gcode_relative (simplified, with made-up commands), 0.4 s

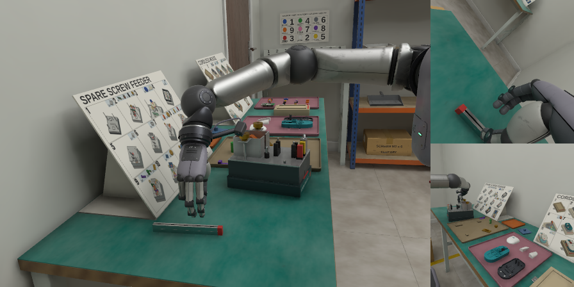R 513 137 60, 0 0 -100, -8 100 0, 31, tips 13 17 104, 20 59 106, 5 61 105, -8 34 55. Base. Camera 311 701 369, 27 -91 -30, -96 -26 -6

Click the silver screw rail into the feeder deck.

G91 G1 X0.4 Y-0.2 Z-8.5 A0.0 B0.0 C0.0 S25.0
M100 (thumb) 0.0 1.6 0.0
M100 (index) 0.0 1.1 0.0
